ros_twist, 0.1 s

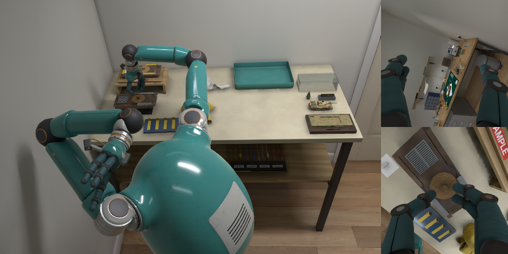R 546 -421 124, 13 -8 -99, -8 -99 7, 28, tips 0 -24 146, 12 22 147, -12 21 146. L 27 301 474, -24 96 -13, 32 -5 -95, 126, tips 0 75 145, 12 -74 147, -12 -74 147. Camera -477 577 1131, 43 -60 -68, -85 -53 -7

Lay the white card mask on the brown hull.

right_twist: {linear: {x: 0.001, y: -0.001, z: 0.008}, angular: {x: 0.00, y: 0.00, z: 0.00}}
right_gripper: {position: 0.028}
right_thumb: {thumb_x: 0.000, thumb_y: 0.000, thumb_z: 0.000}
right_index: {index_x: 0.000, index_y: 0.000, index_z: 0.000}
right_middle: {middle_x: 0.000, middle_y: 0.000, middle_z: 0.000}
left_twist: {linear: {x: 0.000, y: 0.000, z: 0.000}, angular: {x: 0.00, y: 0.00, z: 0.00}}
left_gripper: {position: 0.126}
left_thumb: {thumb_x: 0.000, thumb_y: 0.000, thumb_z: 0.000}
left_index: {index_x: 0.000, index_y: 0.000, index_z: 0.000}
left_middle: {middle_x: 0.000, middle_y: 0.000, middle_z: 0.000}
